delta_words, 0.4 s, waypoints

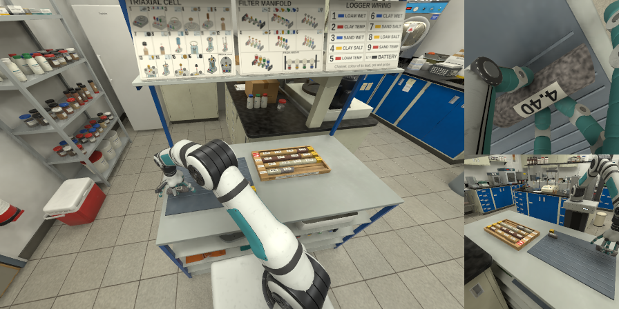R -304 734 511, -1 100 5, -17 -5 98, 32, tips 0 -27 146, 89 -29 145, 12 19 145, -12 19 145, -90 -29 145. Base. Camera 1663, 0 68 74, 100 0 0

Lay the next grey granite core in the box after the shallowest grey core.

R right 78 up 41 away 20 tipaway 0 close 15t500523488i500500500m495481490r505482491l500500500 B500500500
